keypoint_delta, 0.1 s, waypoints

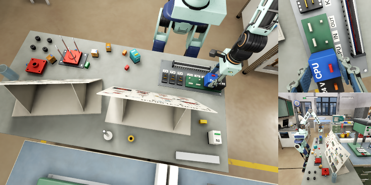R 410 700 378, -1 100 1, 15 -1 99, 55. Base. Camera 778, 5 92 39, 100 -5 0

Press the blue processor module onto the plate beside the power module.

R500508502501499507496501489 B500499500
